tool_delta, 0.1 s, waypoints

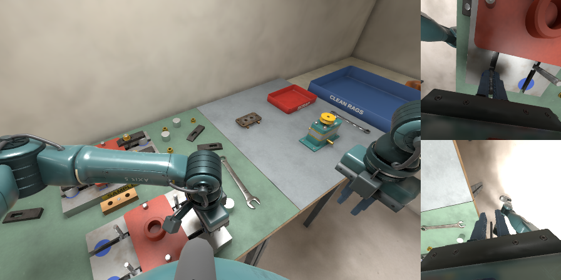R 293 393 220, 0 100 0, 55 0 -84, 20. L -10 497 223, 1 100 0, -53 0 85, 9. Base. Camera 1405, 0 69 72, 100 0 0

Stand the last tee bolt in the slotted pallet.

R500500500500501500500 L536499500500500500491 B500500500
